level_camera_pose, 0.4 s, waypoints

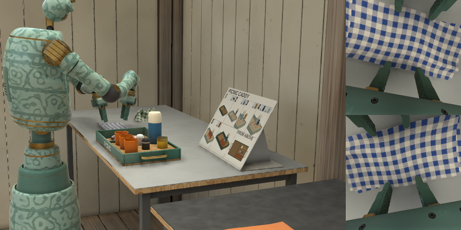R -260 499 2542, -19 98 -8, -39 0 92, 46. L -360 500 2499, 19 98 7, 38 0 -93, 47. Base. Camera 556, 0 19 98, 100 0 0
R435625885481598492461500592046 L410625875519598507538500407047 B500500500

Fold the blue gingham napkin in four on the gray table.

R434634884481598492462500592046 L411634876519598507537500407047
